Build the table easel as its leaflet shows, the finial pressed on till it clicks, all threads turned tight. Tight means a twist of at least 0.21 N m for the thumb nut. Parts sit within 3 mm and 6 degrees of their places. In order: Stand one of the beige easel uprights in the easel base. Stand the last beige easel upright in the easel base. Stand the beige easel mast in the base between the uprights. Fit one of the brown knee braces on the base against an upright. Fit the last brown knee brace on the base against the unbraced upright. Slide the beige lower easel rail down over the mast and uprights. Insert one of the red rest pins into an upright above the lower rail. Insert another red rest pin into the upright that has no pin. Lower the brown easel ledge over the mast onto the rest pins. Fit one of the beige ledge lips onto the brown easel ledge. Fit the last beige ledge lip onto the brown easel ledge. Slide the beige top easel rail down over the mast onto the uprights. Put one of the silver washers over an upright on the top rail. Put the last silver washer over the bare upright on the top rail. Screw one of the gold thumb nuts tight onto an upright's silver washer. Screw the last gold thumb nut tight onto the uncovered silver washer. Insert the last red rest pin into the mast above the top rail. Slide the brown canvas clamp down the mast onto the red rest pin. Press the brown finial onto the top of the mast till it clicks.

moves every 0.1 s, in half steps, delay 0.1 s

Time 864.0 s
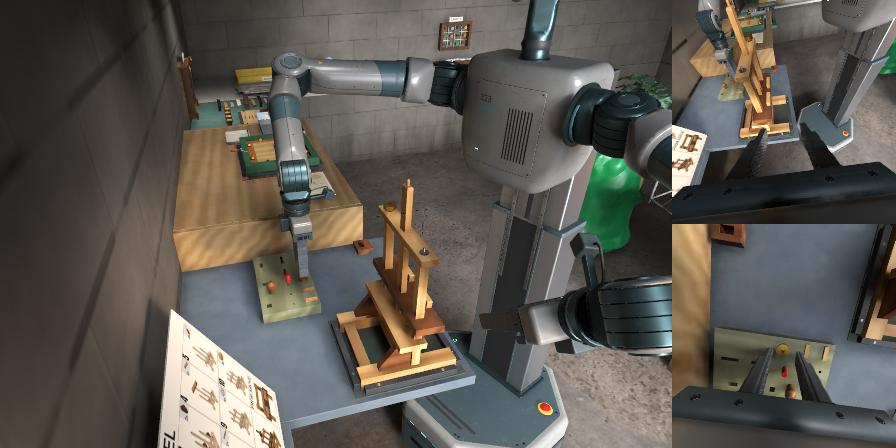C531 R476677487500600500526500403042e472568561 L568628385481566573597500526060e662591364

hold
R502504504
R502510504
R502522504
R502530504
R502532504
R502530504
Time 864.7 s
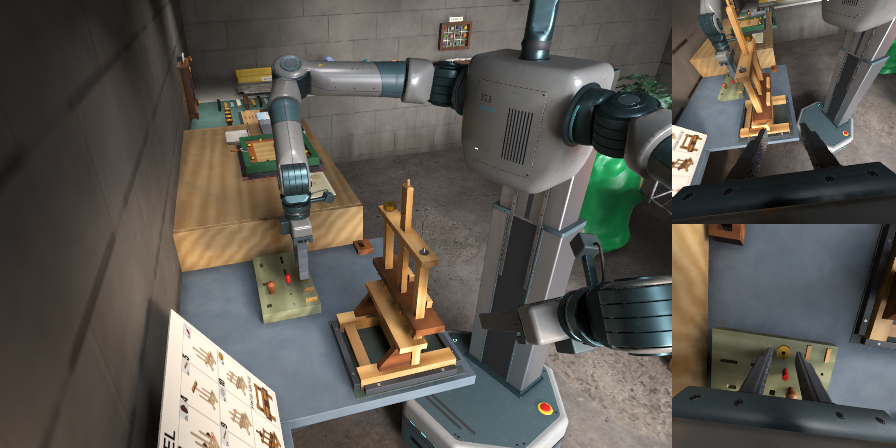C531 R476681487500600500526500403042e472571561 L568628385481566573597500526060e662591364

R502522504
R502514504
R500506503
hold
hold
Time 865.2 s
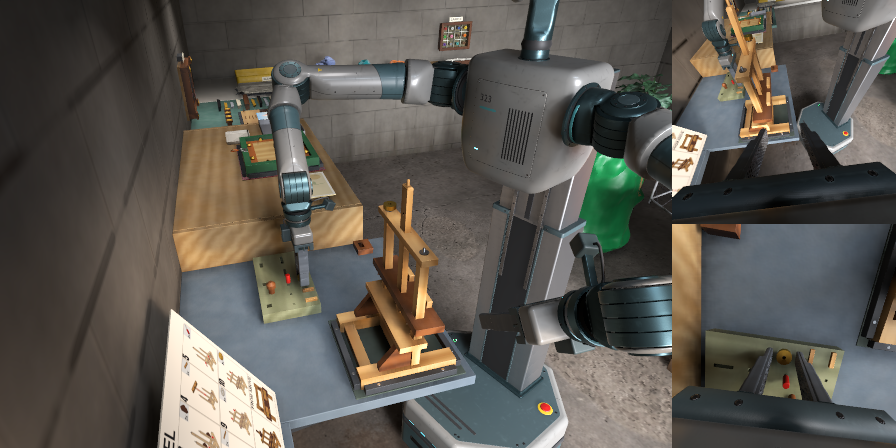C531 R476685488500600500526500403042e472573560 L568628385481566573597500526060e662591364

R501498501499500499460
R501498501499500499460
R500498503500500500463
hold
R500496503
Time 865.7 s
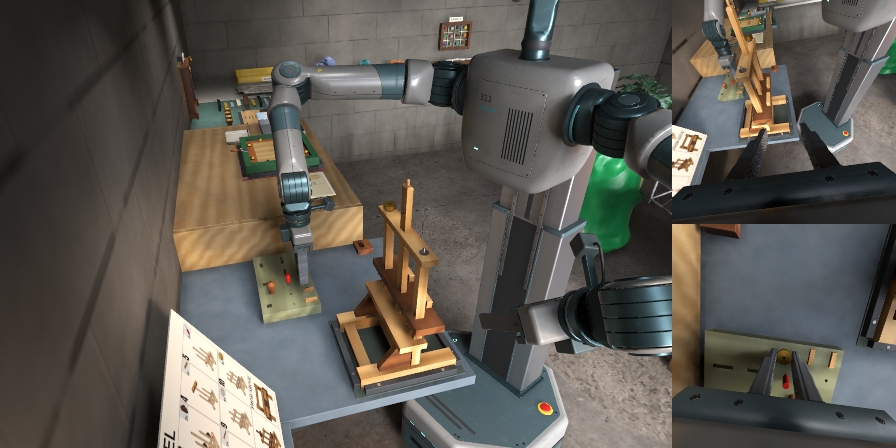C531 R476685488500600500526500403026e472573560 L568628385481566573597500526060e662591364

R501488501
R503474500500498500500
R505448491500494500500
R511424480500486500500
R519402463500476500500e505448480
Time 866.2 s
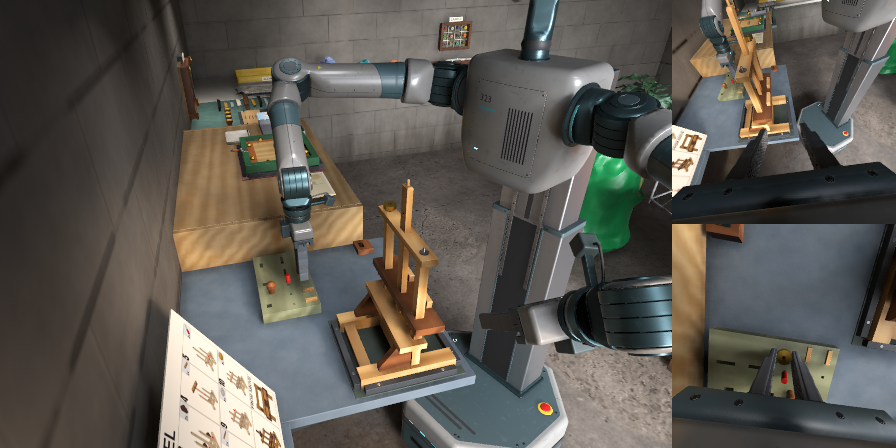C531 R477678486500600500529500404026e472569560 L568628385481566573597500526060e662591364

R526392450500468500500e509440464
R528386439500462500500e512438456
R530384434500460500500e514442450
R531382433500458500500e517442447
R530382434499458499500e519444449
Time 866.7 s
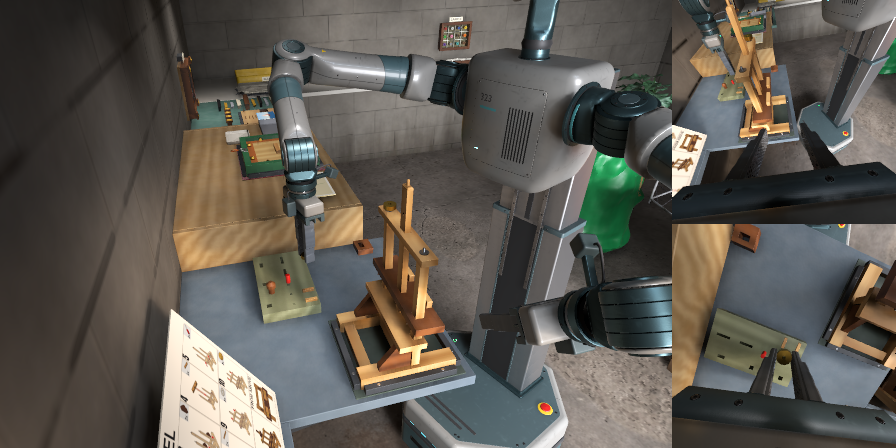C531 R482655473500600500553500415026e475556553 L568628385481566573597500526060e662590364

R532384434499458499500
R531386433499458499500
R532386431500458500500
R534388430500458500500
R538390428500458500500
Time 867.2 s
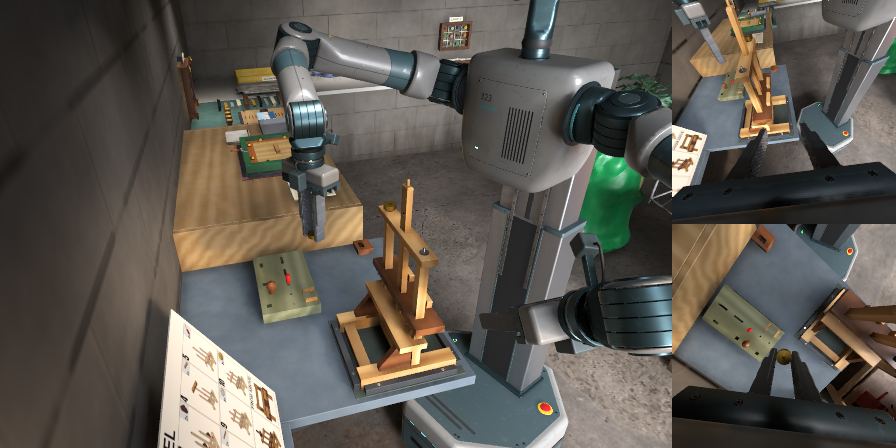C531 R489631459500600500576500435026e479545542 L568628385481566573597500526060e662590364

R542394427500458500500
R545396424500458500500
R549402420500460500500
R555412414500460500500
R562422410500458500500e557474405
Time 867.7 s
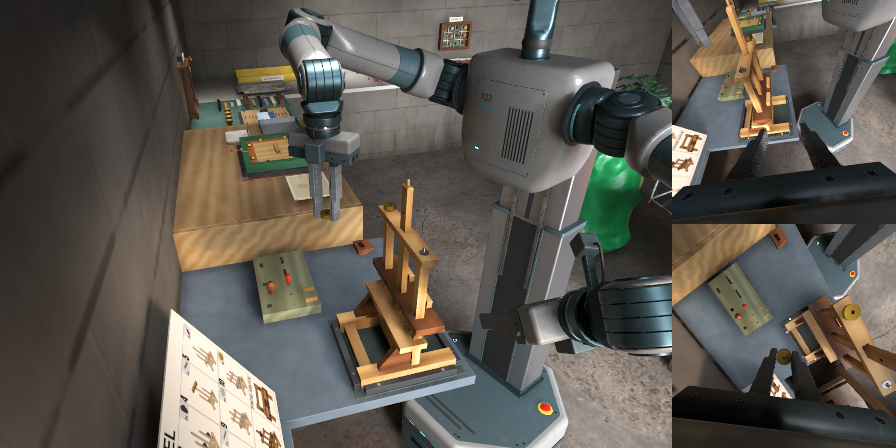C531 R499610442500600501592500461026e488537526 L568628385481566573597500526060e662590364

R569438405499458501500
R576452404497458500500
R583470402497458500500
R588482405499458499500
R597498413500458500500
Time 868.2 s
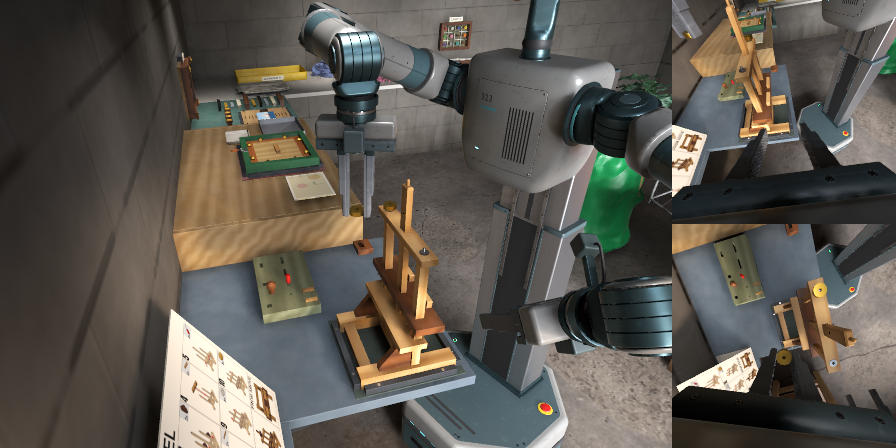C531 R514601421500600500600500491026e501535505 L568628385481566573597500526060e662590364

R603510427499458501500
R607524458499460501500
R602534489497462500500
R581540514499468499500
R560542524499476499500
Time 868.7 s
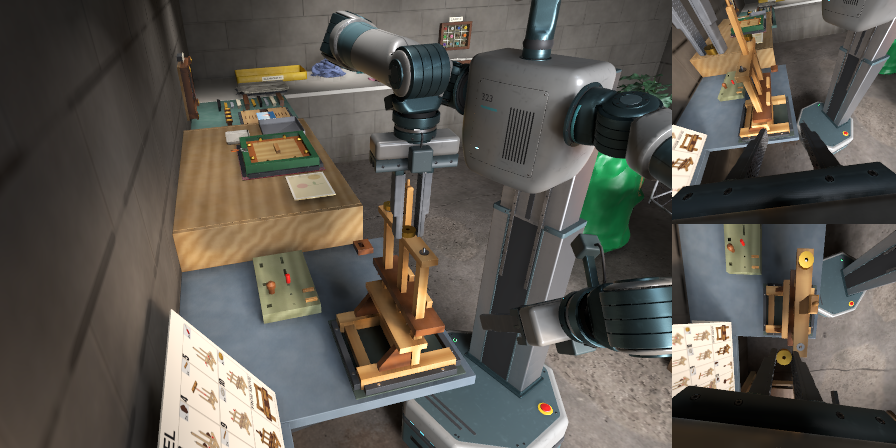C531 R535606412499600500598501520026e510538494 L568628385481566573597500526060e662590364

R534534522500486497500
R517524514
hold
R502504504
hold
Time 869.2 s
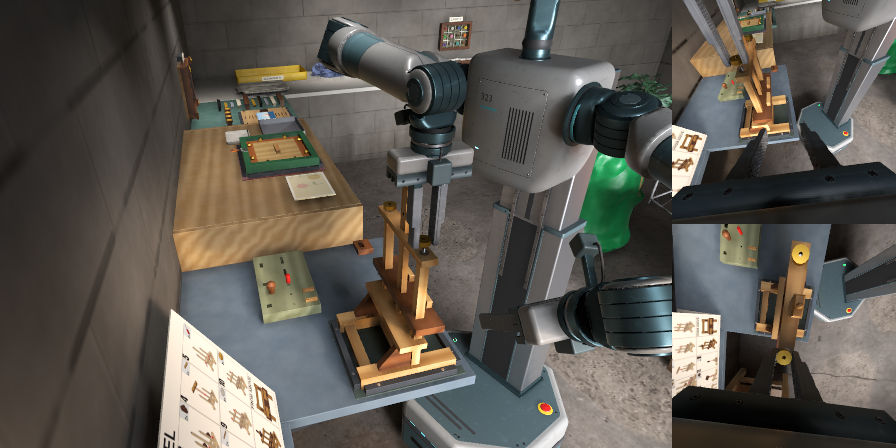C531 R540611414501600500597499526026e509540494 L568628385481566573597500526060e662590364

hold
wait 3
R503498503499500501500
R506500503
R506504503
R503508503499500501500
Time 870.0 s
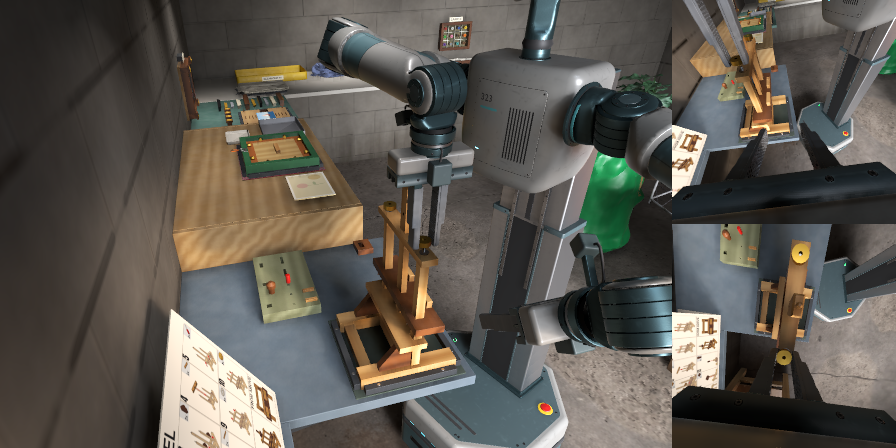C531 R540612414500600500597500526026e509540494 L568628385481566573597500526060e662590364

R502512504
R502512504
R502512504
R502498504
hold
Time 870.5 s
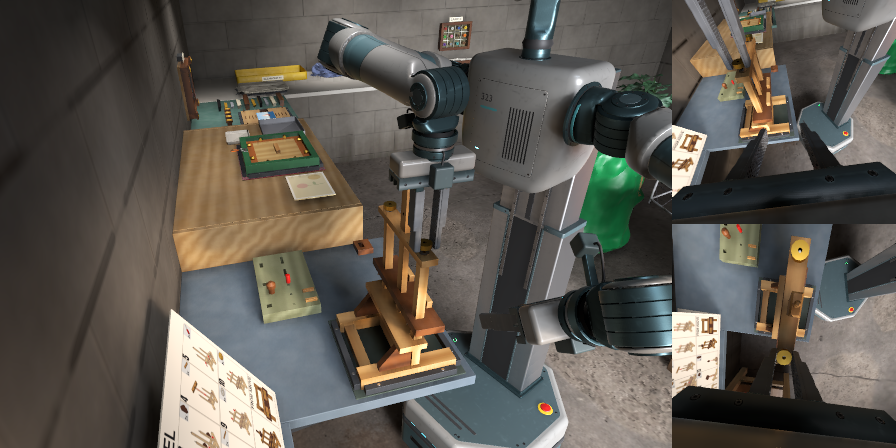C531 R540613414499600499597501525026e509541494 L568628385481566573597500526060e662590364

hold
R500498503
hold
hold
hold
R500496503
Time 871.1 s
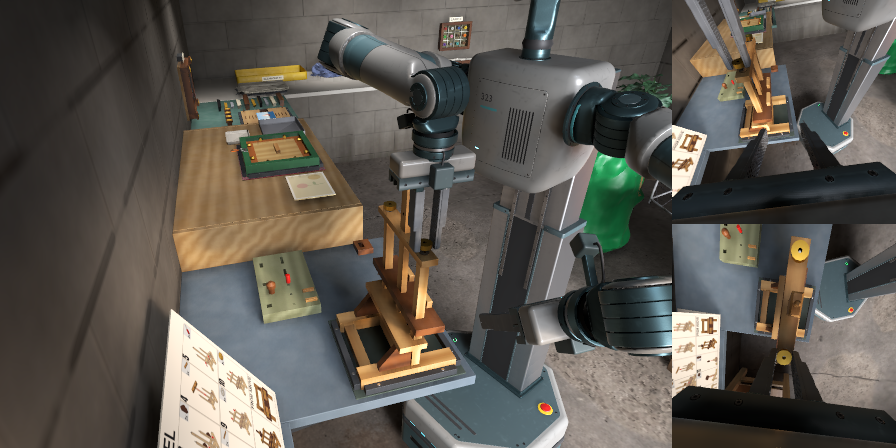C531 R540613414499600499597501526026e509541494 L568628385481566573597500526060e662590364

R500494503
R502492504
R502490504
hold
hold
hold
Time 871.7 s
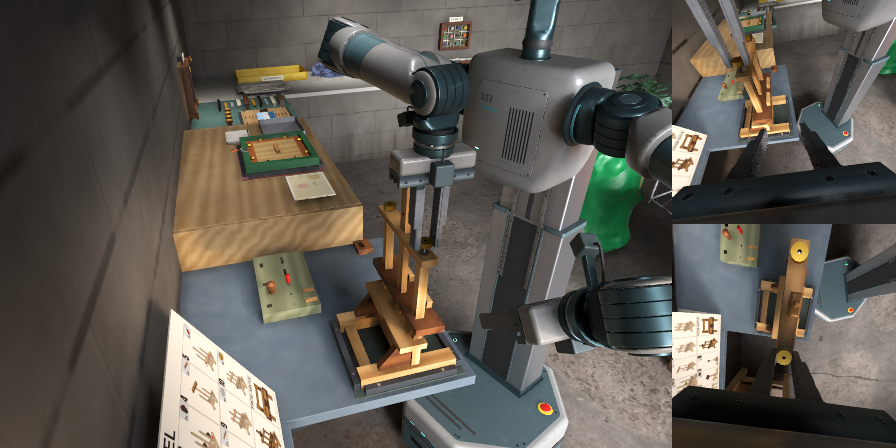C531 R540612414499600499597501526026e509540494 L568628385481566573597500526060e662590364

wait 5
R500500506
R500504506
R500508506
R502512504
R502512504
R502510504
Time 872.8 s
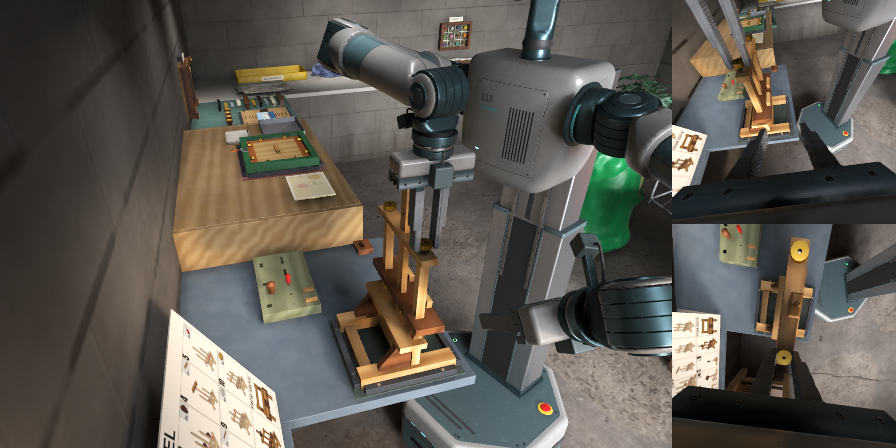C531 R540614414500600499597501526026e508541494 L568628385481566573597500526060e662590364

hold
R502498504
hold
hold
hold
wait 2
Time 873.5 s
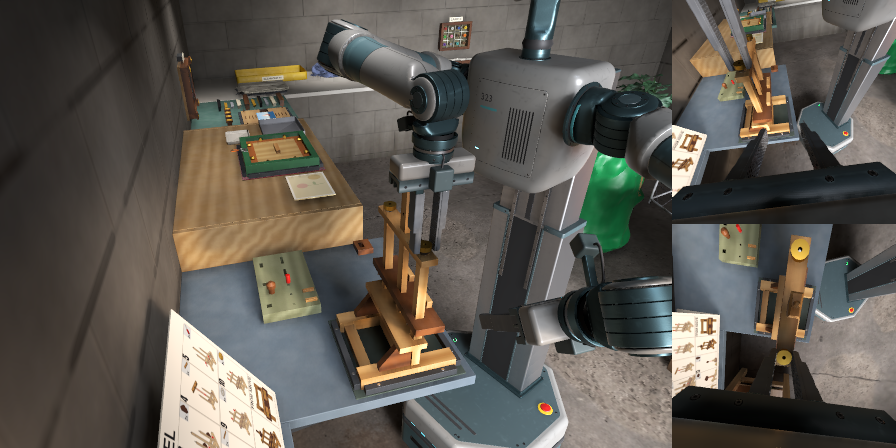C531 R540614414499600499597501526026e508541494 L568628385481566573597500526060e662590364

R500498503500542500500
R500498503500582500500
R500498503499614499500
R502498504499624499500
R502498504499628499500
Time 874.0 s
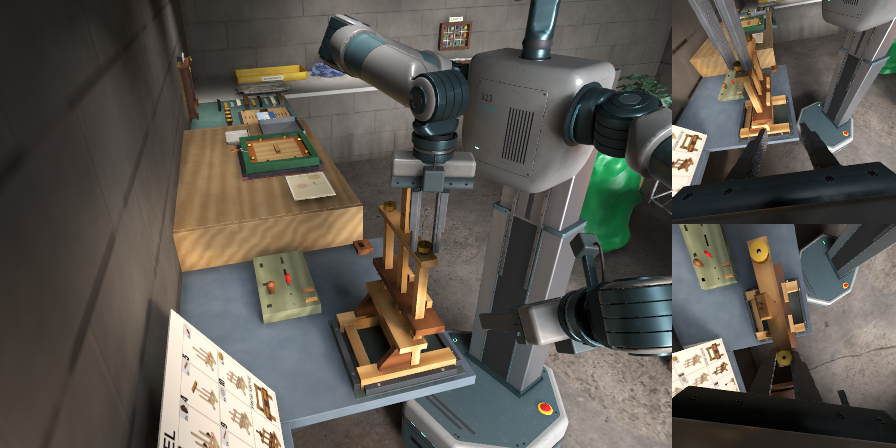C531 R540614414499600499596500472026e510538494 L568628385481566573597500526060e662590364

R502498504500628500500
R502498504499628499500e524468495
R500500503499628499500
R500500503499630499500
R500500503499630499500
